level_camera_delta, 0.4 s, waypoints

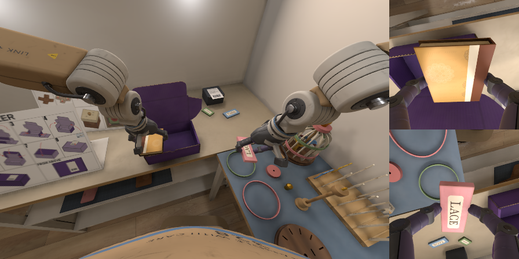R 189 390 243, -14 97 21, -99 -14 0, 39, tips 0 -27 146, 0 29 146. L -164 408 300, 0 96 28, -99 4 -13, 77, tips 0 51 146, 0 -43 146. Base. Head 0 49. Camera 1365, 0 75 66, 100 0 0

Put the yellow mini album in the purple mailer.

R500500499500500500485t500516495i500477493 L540550570506485506485t500483499i500524497 B500500500
